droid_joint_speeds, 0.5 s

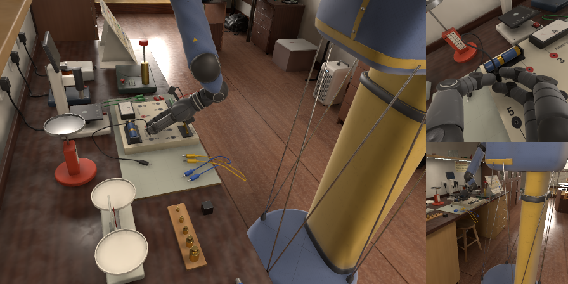R joints 78 21 -135 111 -55 -82 -57, 690 -139 838, 80 -11 -58, -35 -88 -31, 0, tips 0 -13 160, 15 13 162, -15 1 157. Torso joints 892. Base. Camera 733 730 1431, -24 -77 -59, -97 23 9

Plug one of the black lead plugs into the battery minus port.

[0.00, -0.03, -0.04, -0.02, 0.03, 0.00, 0.01, 1.00, 0.000, 0.000, 0.000, 0.000, 0.000, 0.000, 0.000, 0.000, 0.000, 0.000, 0.000, 0.000, 0.000]
